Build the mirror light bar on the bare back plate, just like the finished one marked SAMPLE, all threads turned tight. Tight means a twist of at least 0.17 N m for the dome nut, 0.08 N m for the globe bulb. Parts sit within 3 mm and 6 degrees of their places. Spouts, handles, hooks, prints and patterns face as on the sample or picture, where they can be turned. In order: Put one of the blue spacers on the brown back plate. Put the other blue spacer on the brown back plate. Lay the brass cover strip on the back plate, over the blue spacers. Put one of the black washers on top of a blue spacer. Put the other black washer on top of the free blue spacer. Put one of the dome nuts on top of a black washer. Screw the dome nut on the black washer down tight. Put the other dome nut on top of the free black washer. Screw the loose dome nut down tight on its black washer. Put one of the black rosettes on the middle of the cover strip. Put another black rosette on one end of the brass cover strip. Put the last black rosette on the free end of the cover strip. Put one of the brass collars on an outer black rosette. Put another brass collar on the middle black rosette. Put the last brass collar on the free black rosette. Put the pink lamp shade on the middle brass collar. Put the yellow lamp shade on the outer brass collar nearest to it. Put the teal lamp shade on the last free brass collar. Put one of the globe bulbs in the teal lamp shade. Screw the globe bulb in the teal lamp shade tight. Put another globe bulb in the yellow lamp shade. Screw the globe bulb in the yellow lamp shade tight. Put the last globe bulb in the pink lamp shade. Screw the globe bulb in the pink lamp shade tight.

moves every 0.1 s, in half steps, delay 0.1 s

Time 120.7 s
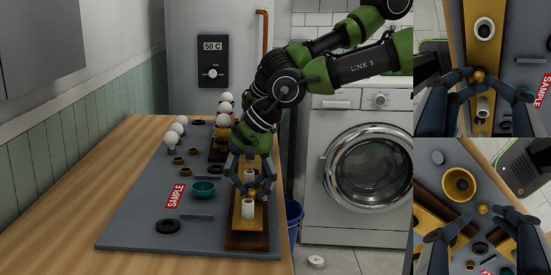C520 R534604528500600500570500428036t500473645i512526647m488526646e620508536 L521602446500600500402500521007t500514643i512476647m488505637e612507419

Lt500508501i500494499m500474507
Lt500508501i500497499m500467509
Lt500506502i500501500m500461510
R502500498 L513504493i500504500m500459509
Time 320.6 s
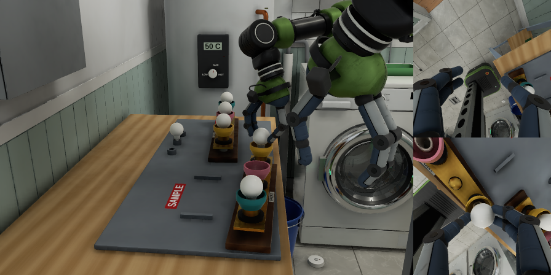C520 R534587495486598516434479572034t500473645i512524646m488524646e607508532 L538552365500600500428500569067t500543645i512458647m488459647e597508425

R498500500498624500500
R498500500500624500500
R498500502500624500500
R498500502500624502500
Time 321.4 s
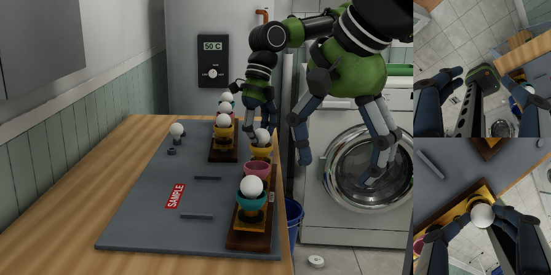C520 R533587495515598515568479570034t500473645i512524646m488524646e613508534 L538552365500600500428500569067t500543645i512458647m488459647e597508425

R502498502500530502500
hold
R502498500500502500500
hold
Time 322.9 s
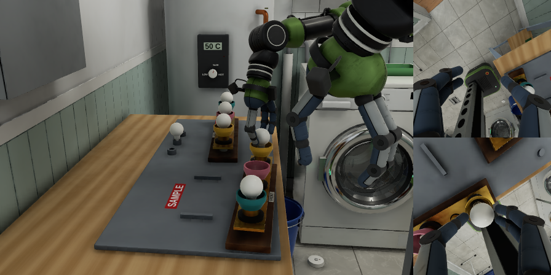C520 R534587495510598519547478586048t500467646i512531646m488531646e613508534 L538552365500600500428500569067t500543645i512458647m488459647e597508425

R504500500498376500500i500501500
R504500502498376500500
R504498500500376500500
R506498502500376500500
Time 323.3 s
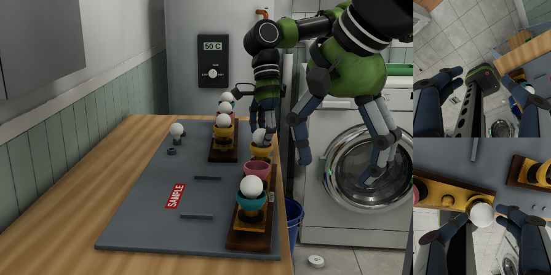C520 R534587495494598520473479594049t500466646i512533646m488532646e610508533 L538552365500600500428500569067t500543645i512458647m488459647e597508425

R506498502500376500500
R504498504500376498500
R504498504500376498500
R504500506500376500500
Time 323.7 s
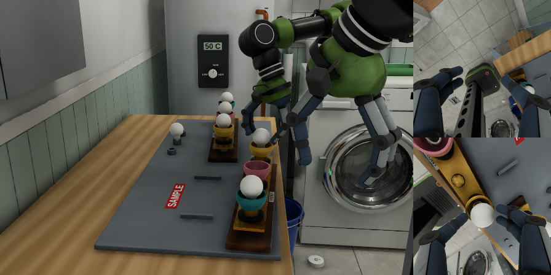C520 R534587495481598510415479548050t500466646i512533646m488532646e607508531 L538552365500600500428500569067t500543645i512458647m488459647e597508425

R502500504500376500500
R502498504500376500500
R500498504500376500500
R502498504500376500500
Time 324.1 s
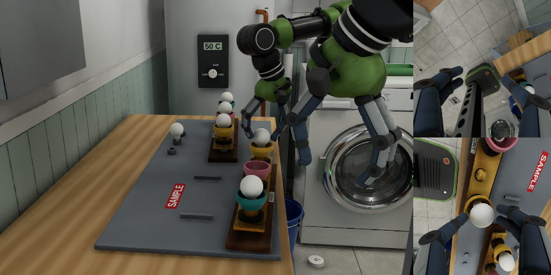C520 R534587496479598494406478474050t500466646i512533646m488532646e605508530 L538552365500600500428500569067t500543645i512458647m488459647e597508425

R500500504502376500500
R500500502502376500500
R500498502502376500500
R500498502500376500500
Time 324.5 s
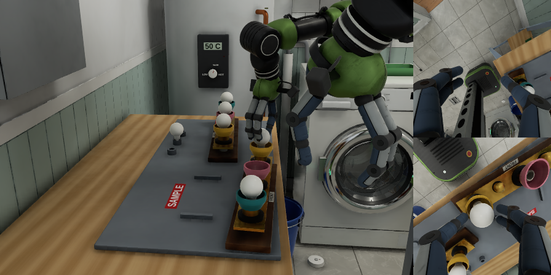C520 R534587496489598482452479415050t500466646i512533646m488532646e606508530 L538552365500600500428500569067t500543645i512458647m488459647e597508425

R500498502500376500500
R500500502500376500500
R498498500502376502500
R500498500502376502500
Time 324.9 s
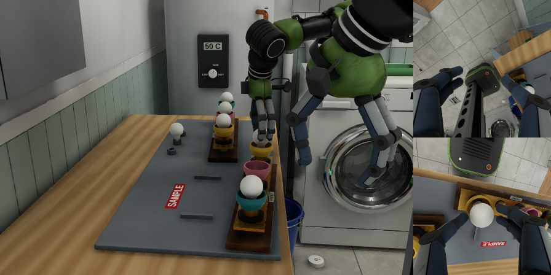C520 R534587496506598479525478406050t500466646i512533646m488532646e608508532 L538552365500600500428500569067t500543645i512458647m488459647e597508425

R500498498500376502500
R500500498500378500500
R500500498500378500500
R500498498500378502500
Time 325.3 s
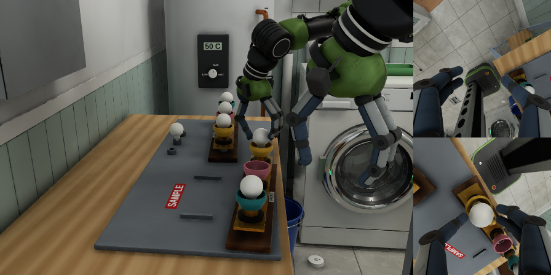C520 R533587495519598489584479451050t500466646i512533646m488532646e611508534 L538552365500600500428500569067t500543645i512458647m488459647e597508425

R502498498500386502500
R502498500500402502500
R502500500500438502500
R500500502498470502500
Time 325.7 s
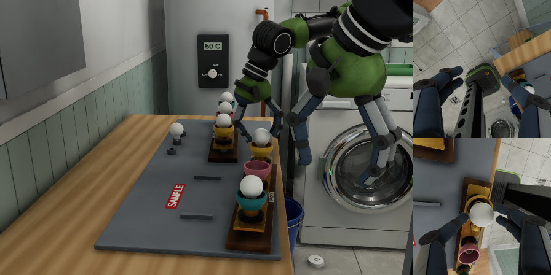C520 R533587495521598504596479518050t500466646i512533646m488532646e613508535 L538552365500600500428500569067t500543645i512458647m488459647e597508425

hold
hold
hold
Rt500504500i500496500m500496500
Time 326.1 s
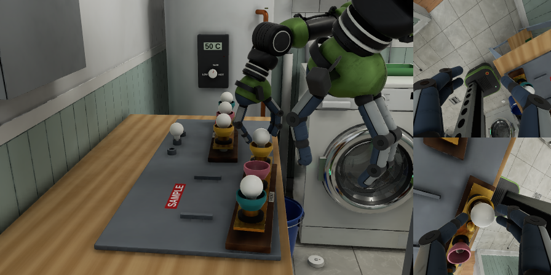C520 R533587495519598506593480531050t500466646i512533646m488532646e614508535 L538552365500600500428500569067t500543645i512458647m488459647e597508425

Rt500505500i500495500m500495500
Rt500505500
Rt500505500i500495500m500495500
Rt500505500i500495500m500495500
Rt500502500i500495500
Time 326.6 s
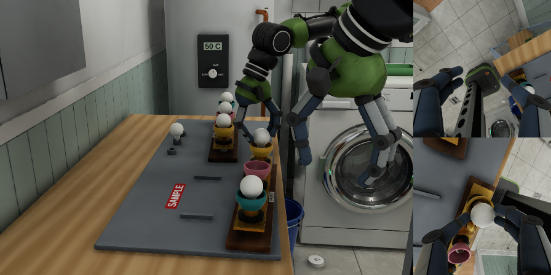C520 R533587495519598506593480531040t500471646i512528646m488528646e614508535 L538552365500600500428500569067t500543645i512458647m488459647e597508425

Rt500500499i500495500m500495500
Rt500504499i500499500m500499500
Rt500508498i500497499m500497499
Rt500511497i500495498m500495498
R504498500500506500500i500494498m500494498
R504500502500528500500
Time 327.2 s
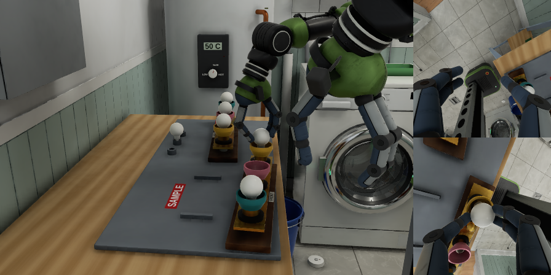C520 R533587495519598506593480531035t500473645i512525647m488525646e614508535 L538552365500600500428500569067t500543645i512458647m488459647e597508425

R504500504502558498500
R506500506502588498500
R506500506500610500500
R506500506500620502500
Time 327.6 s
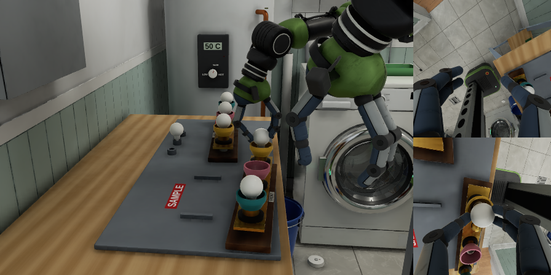C520 R533587495522598501598478501034t500473645i512525646m488524646e613508534 L538552365500600500428500569067t500543645i512458647m488459647e597508425

R506500506502624502500
R508500505502626500500
R508500505502626500500
R508500503500626500500
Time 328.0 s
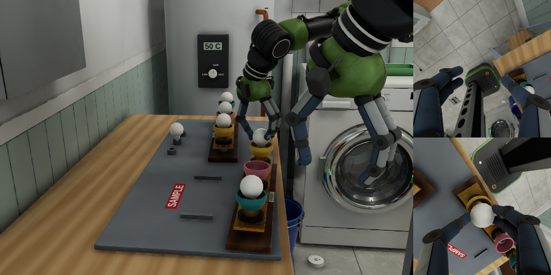C520 R533587496515598486572479434034t500473645i512524646m488524646e611508533 L538552365500600500428500569067t500543645i512458647m488459647e597508425

R508500503500626500500
R508500501500626498500
R508500501502624498500
R508498499502624498500
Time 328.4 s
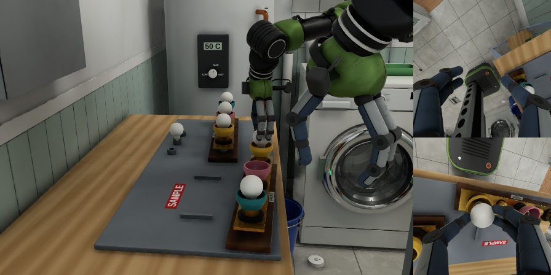C520 R534587496500598479504479402034t500473645i512524646m488524646e608508531 L538552365500600500428500569067t500543645i512458647m488459647e597508425

R508498499500624498500
R508500497500624498500
R506500496500624498500
R506500496500624500500
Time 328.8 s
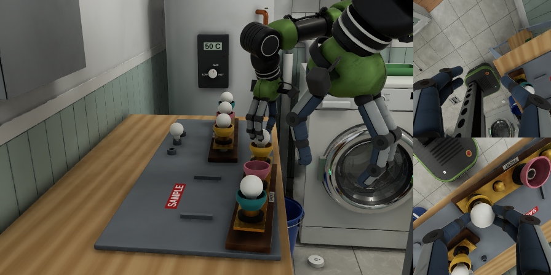C520 R534587496486598485434479428034t500473645i512525646m488524646e605508530 L538552365500600500428500569067t500543645i512458647m488459647e597508425

R504500496500624500500
R504498496500624500500
R502498496498624500500
R500500496498624500500
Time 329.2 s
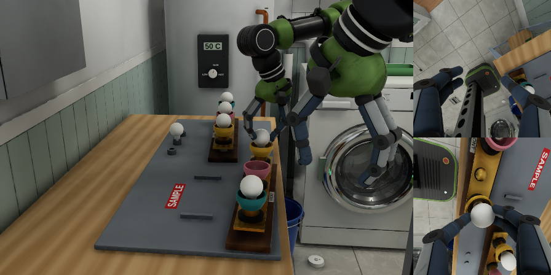C520 R535587496479598500402479495034t500473645i512525646m488524646e605508530 L538552365500600500428500569067t500543645i512458647m488459647e597508425

R500500496498624500500
R500498498500624500500
R498498498500624500500
R498500500500624500500
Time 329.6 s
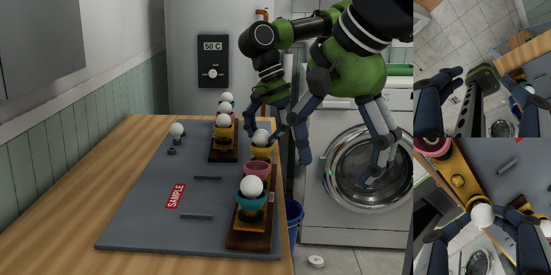C520 R534587495484598514427479565034t500473645i512525646m488524646e607508532 L538552365500600500428500569067t500543645i512458647m488459647e597508425

R498500500498624500500
R498498502498624502500
R498498502500624502500
R500500504500624502500
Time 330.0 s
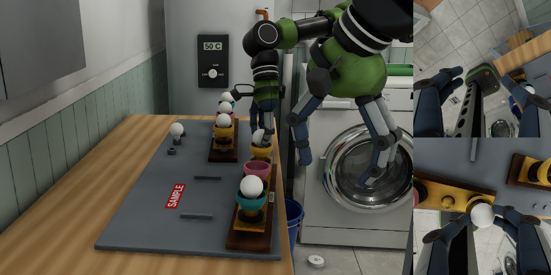C520 R534587495499598521494479597034t500473645i512525646m488524646e610508533 L538552365500600500428500569067t500543645i512458647m488459647e597508425

R500500504500622502500
R500500504500612502500
R502498504500596502500
R502498504500564502500
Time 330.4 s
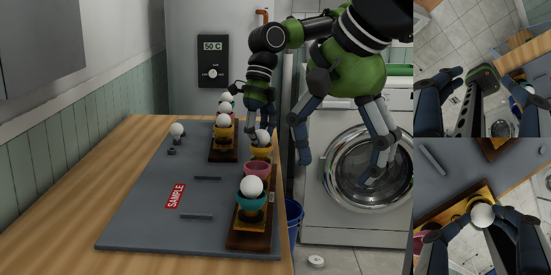C520 R533587495514598516563478575034t500473645i512525646m488524646e613508534 L538552365500600500428500569067t500543645i512458647m488459647e597508425

hold
hold
hold
hold
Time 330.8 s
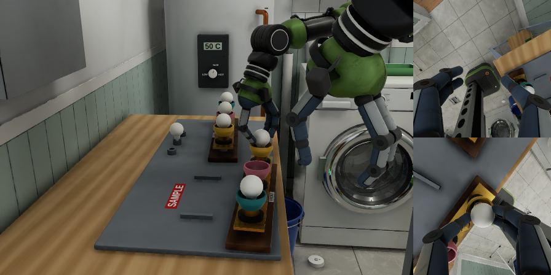C520 R533587495517598512581479554034t500473645i512525646m488524646e614508534 L538552365500600500428500569067t500543645i512458647m488459647e597508425

Rt500505499i500497499m500497499
Rt500501500i500499500m500499500
Rt500498500i500502500m500502500
R504500502500494500500t500497500i500503500m500503500
R504500500500472500500t500497500i500505500m500505500
R504500500500442500500t500495500i500506500m500506500
R504498498500412500500m500505500
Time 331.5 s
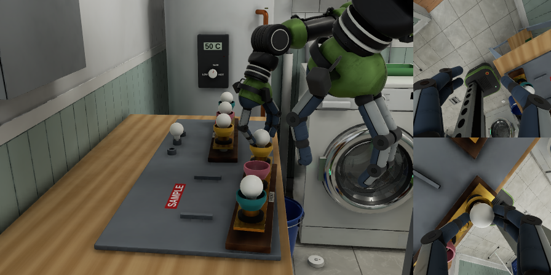C520 R534588495517598513578479559041t500470645i512528646m488527646e614508534 L538552365500600500428500569067t500543645i512458647m488459647e597508425

R504498498498392500500m500504500
R506498498498380500500t500499500i500502500
R506498498498376500500
R506500500500374500500
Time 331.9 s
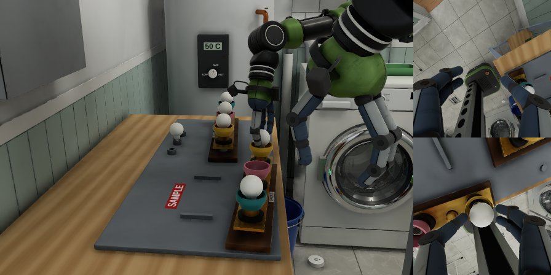C520 R534587495506598520529479593049t500466645i512532646m488532646e612508534 L538552365500600500428500569067t500543645i512458647m488459647e597508425

R504500500500374500500
R504498502498376498500
R504498502498376498500
R504498504500376498500
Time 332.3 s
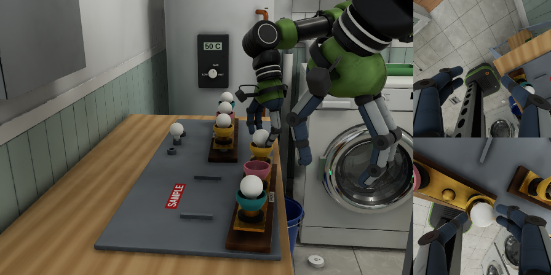C520 R534587495490598519454479586050t500466645i512533646m488533646e609508532 L538552365500600500428500569067t500543645i512458647m488459647e597508425

R504498504500374500500
R506500504500376500500
R504500504500376498500
R502498504500376498500
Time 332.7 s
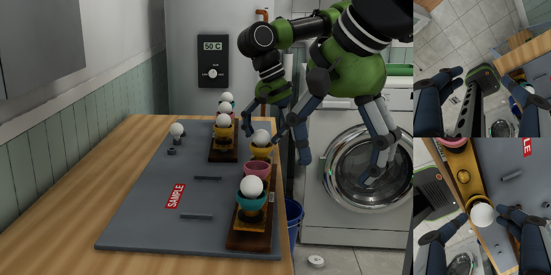C520 R535587495480598506407479529050t500466645i512533646m488533646e606508531 L538552365500600500428500569067t500543645i512458647m488459647e597508425

R502498504500376498500
R502500504500376500500
R502500504500376500500
R500498504500374500500
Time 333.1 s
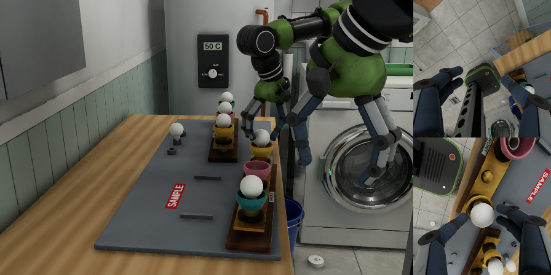C520 R534587496482598490413479455050t500466645i512533646m488533646e605508530 L538552365500600500428500569067t500543645i512458647m488459647e597508425

R500498504500374500500
R498498504500374500500
R500500502500376500500
R498498500502376500500
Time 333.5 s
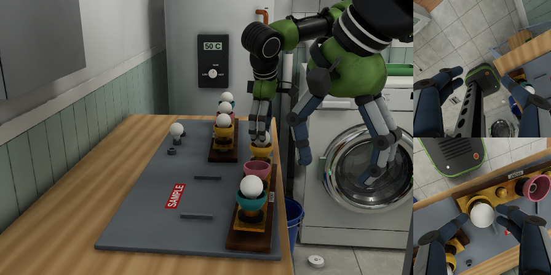C520 R534587496494598480471479407050t500466645i512533646m488533646e606508531 L538552365500600500428500569067t500543645i512458647m488459647e597508425

R500498500502376500500
R500498500500376500500
R500500500500376500500
R498500498500376502500
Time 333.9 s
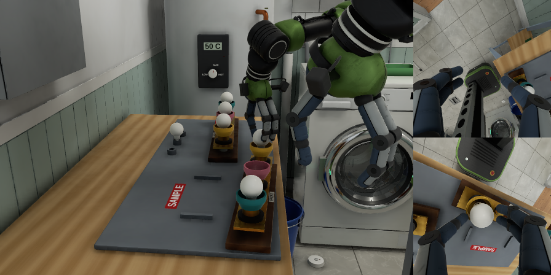C520 R534587496511598482545479413050t500466645i512533646m488533646e609508532 L538552365500600500428500569067t500543645i512458647m488459647e597508425

R500500498500376502500
R502498498498386502500
R500498500498402502500
R500498502500438502500
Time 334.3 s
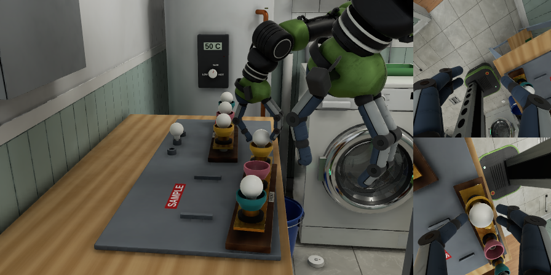C520 R534587495520598494593479469050t500466645i512533646m488533646e612508534 L538552365500600500428500569067t500543645i512458647m488459647e597508425

R502500502500470500500
hold
hold
hold
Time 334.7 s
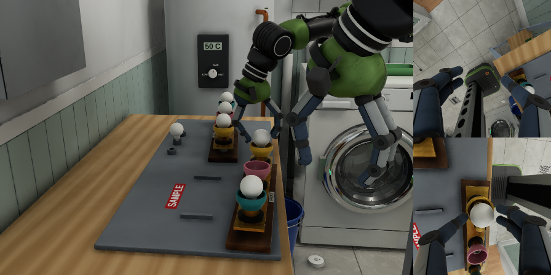C520 R533587495521598499598479496050t500466645i512533646m488533646e613508534 L538552365500600500428500569067t500543645i512458647m488459647e597508425

Rt500504500i500496500m500497500
Rt500505500m500496500
Ri500496500
Rt500505500i500496500m500496500
Rt500501500i500496500m500496500
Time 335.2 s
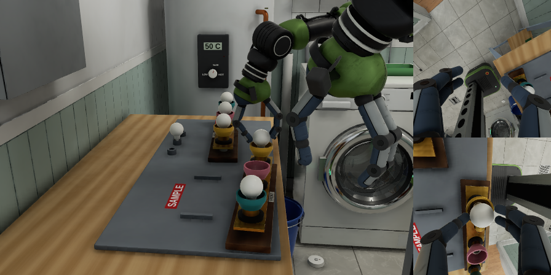C520 R533587495521598499598479496043t500470645i512529646m488530646e613508534 L538552365500600500428500569067t500543645i512458647m488459647e597508425

Rt500499500i500496500m500496500
Rt500499500i500496500m500496500
Ri500496500m500496500
Ri500496500m500496500
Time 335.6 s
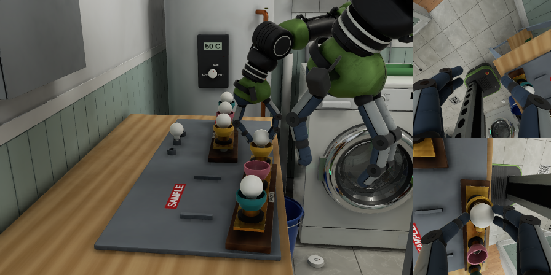C520 R533587495521598499598479496038t500470645i512524646m488525646e613508534 L538552365500600500428500569067t500543645i512458647m488459647e597508425

Ri500501500
Rt500503499i500499500m500499500
Rt500507498i500497499m500498499
R500498500500504502500i500496499m500497499
R502500502500528502500t500505499m500497499
R502500502500558500500i500496499m500496499
R504500504500588500500
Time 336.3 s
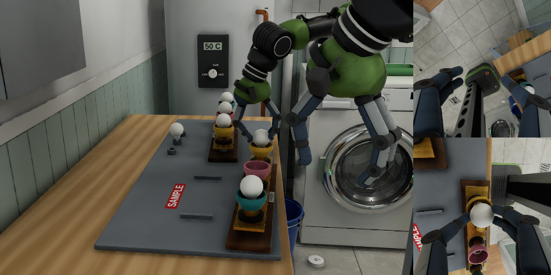C520 R533587495521598498597479491035t500471645i512524646m488524646e613508534 L538552365500600500428500569067t500543645i512458647m488459647e597508425

R504500504500610500500t500506499
R504500504500620502500i500495499m500496499
R504500504502624500500t500507499m500495499
R506500504502624500500t500508499i500494499
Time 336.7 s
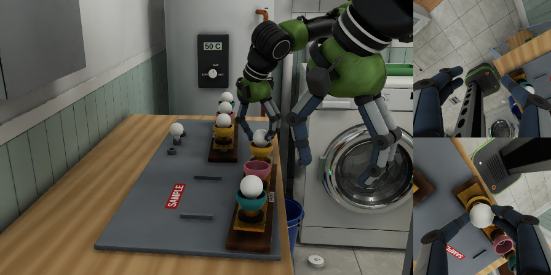C520 R534588496516598486573479436035t500471645i512523646m488523646e611508533 L538552365500600500428500569067t500543645i512458647m488459647e597508425

R506500502502626500500
R506500502500626500500t500508498m500494499
R506500500500624500500
R506500500500624500500
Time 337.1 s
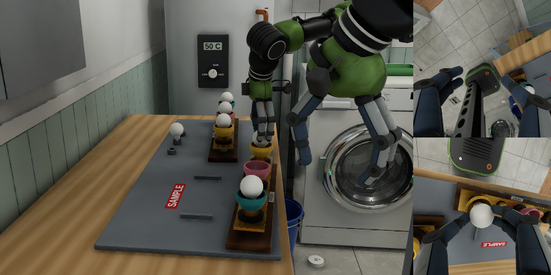C520 R534588496501598479506479402034t500472645i512523646m488523646e608508531 L538552365500600500428500569067t500543645i512458647m488459647e597508425

R506500500500624500500
R506500498500624498500
R506500498500624498500
R506500496500624498500
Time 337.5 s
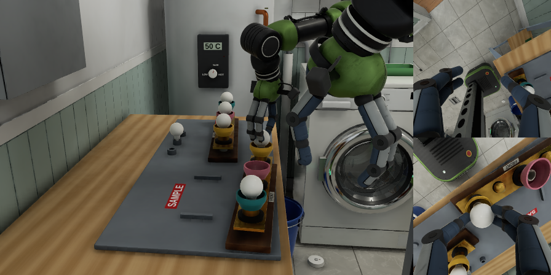C520 R534588496486598484436478427034t500472645i512523646m488523646e605508530 L538552365500600500428500569067t500543645i512458647m488459647e597508425

R504500496500624498500
R504500496500624500500
R502500496500626500500
R502500496500626500500
